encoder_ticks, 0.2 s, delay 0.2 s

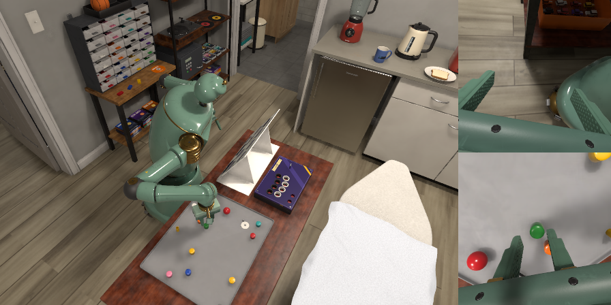R joints 110 129 -81 134 -121 112 -152, 280 -504 777, 0 0 -100, -87 -50 0, 35. L joints -63 28 31 129 109 -39 -78, 209 352 558, 49 -42 -77, -65 -76 0, 110. Torso joints 81. Base. Camera 403 -1207 1930, -4 71 -71, 100 8 3
3300,3521,1125,3576,670,3328,324,35,1333,2368,2402,3512,3290,1608,1155,110,81,0,0,2048

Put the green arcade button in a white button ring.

3298,3533,1120,3581,672,3322,321,35,1333,2367,2402,3512,3290,1607,1155,110,81,0,0,2048
